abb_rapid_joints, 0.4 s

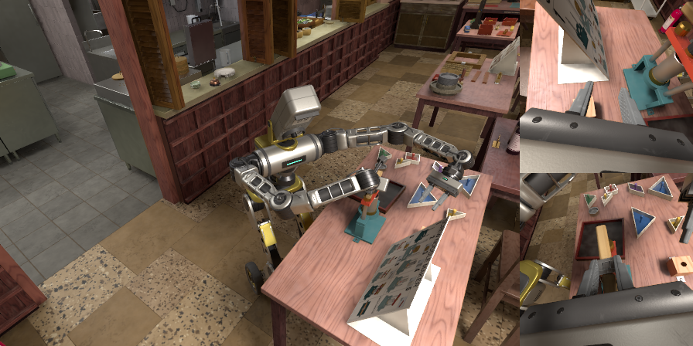R joints 92 -6 -66 63 -58 79 -52, 378 202 248, -43 67 -61, 84 54 1, 25. L joints 110 59 -111 57 -30 88 -84, 519 346 187, 11 -76 -65, -99 -15 1, 43. Torso joints 300. Base. Camera 1043 -550 1009, -74 31 -60, 42 90 -6
T_ROB_R: MoveAbsJ [91.5,-5.6,-65.6,62.9,-58.2,79.4,-51.8], vmax, fine, tool0;
T_ROB_R: g_MoveTo 24.7;
T_ROB_L: MoveAbsJ [110.0,59.0,-110.6,57.3,-30.1,88.0,-84.4], vmax, fine, tool0;
T_ROB_L: g_MoveTo 43.0;
Set_torso [299.6];
Set_base [0.0,0.0,0.0];

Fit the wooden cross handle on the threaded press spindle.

T_ROB_R: MoveAbsJ [91.3,-5.7,-66.1,63.0,-58.5,79.7,-51.4], vmax, fine, tool0;
T_ROB_R: g_MoveTo 39.7;
T_ROB_L: MoveAbsJ [110.1,59.0,-110.6,57.4,-30.1,88.1,-84.2], vmax, fine, tool0;
